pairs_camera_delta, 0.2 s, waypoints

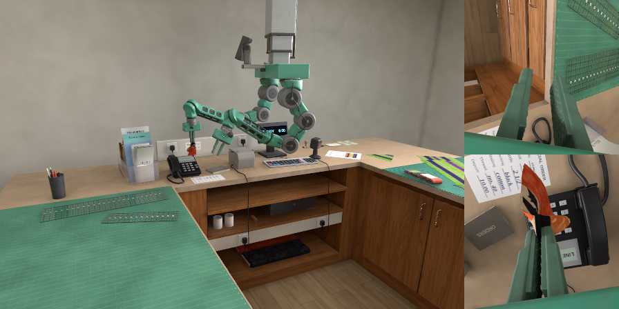R -264 -73 2032, 1 97 26, -92 11 -38, 4. L -97 1 1716, -40 91 -13, -88 -42 -22, 22. Base. Camera 688, 0 -97 -26

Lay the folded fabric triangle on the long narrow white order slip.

R: position x=+6 y=+49 z=-5 rotation rx=-0.1 ry=-0.1 rz=+0.3 grip=+2 | L: position x=+0 y=-1 z=+0 rotation rx=+0.0 ry=+0.0 rz=+0.1 | base forward=+0 left=+0 turn_left=+0.0
